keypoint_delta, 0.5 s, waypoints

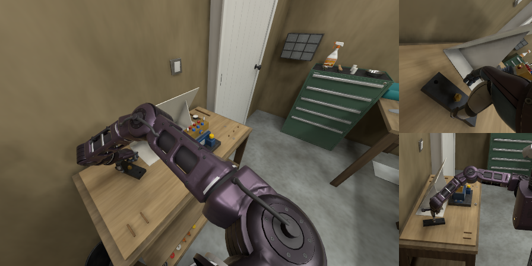R -324 499 381, 1 100 0, 39 0 92, 62, tips 13 2 105, 20 76 105, 5 77 105, -8 34 55, -18 33 50. Base. Head -49 39. Camera 557, 0 63 77, 100 0 0

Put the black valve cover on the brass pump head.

R499528496509501530485501475t500509500i500491500m500491500r500500501l500500500
